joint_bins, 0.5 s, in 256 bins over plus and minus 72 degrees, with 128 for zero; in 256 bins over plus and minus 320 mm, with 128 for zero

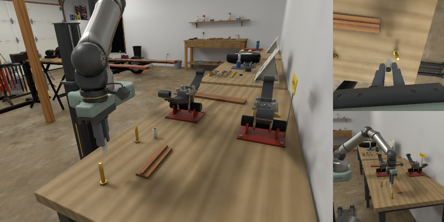R joints 27 49 -35 81 30 60 102, 444 -450 933, 0 1 -100, 17 -99 -1, 16. Torso joints 533. Base. Camera 829 -833 1216, -40 84 -37, 91 42 -3

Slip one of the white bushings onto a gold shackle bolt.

132 133 126 120 130 131 136 0 128 128 128 128
